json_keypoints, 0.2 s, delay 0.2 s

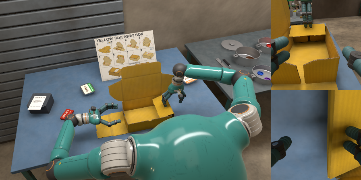R 462 -158 95, 1 6 -100, 2 100 6, 78, tips 0 -45 146, 12 51 147, -12 50 147. L 437 181 132, -4 -100 -6, -99 5 -12, 79, tips 0 49 146, 12 -47 147, -12 -47 147. Base. Camera -356 267 1029, 71 -18 -68, -27 -96 -3
{"right": {"points": [461.3, -165.3, 214.4, 460.8, -207.6, 91.8, 463.0, -109.3, 97.4], "thumb": [0.0, -45.4, 145.7], "index": [11.5, 50.8, 147.1], "middle": [-11.5, 49.7, 146.6]}, "left": {"points": [442.2, 300.9, 138.9, 388.4, 183.4, 126.4, 486.4, 178.9, 138.0], "thumb": [0.0, 48.6, 145.6], "index": [11.5, -47.3, 146.6], "middle": [-11.5, -47.3, 146.5]}, "base": [0.0, 0.0, 0.000]}

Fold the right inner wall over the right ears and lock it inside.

{"right": {"points": [461.7, -162.8, 201.0, 460.6, -203.5, 81.0, 463.1, -122.1, 80.9], "thumb": [0.0, -45.7, 145.8], "index": [11.5, 32.9, 147.3], "middle": [-11.5, 38.2, 147.9]}, "left": {"points": [443.6, 300.5, 139.6, 389.7, 183.1, 127.0, 487.9, 178.5, 138.6], "thumb": [0.0, 48.4, 145.6], "index": [11.5, -47.4, 146.6], "middle": [-11.5, -46.6, 146.6]}}
